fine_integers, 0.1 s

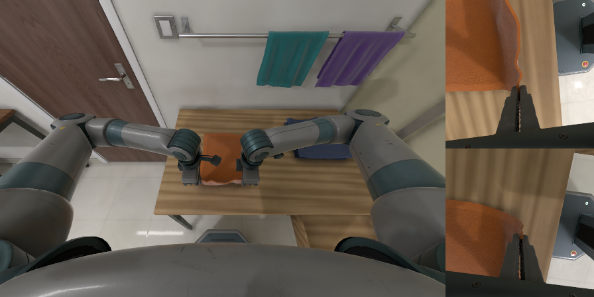R 376 -90 898, 3 0 -100, -100 1 -3, 4. L 377 103 898, 3 0 -100, -100 1 -3, 3. Base. Head 0 54. Camera 128 0 1479, 58 0 -82, 0 -100 0
37588,-8967,89836,-21923,22192,-403,407,37656,10258,89781,-21990,22122,-314,349,0,0,0,12,9512

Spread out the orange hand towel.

35317,-8969,87465,-22061,22331,-106,0,35385,10263,87409,-22127,22261,-17,515,1,1,-1,14,9498
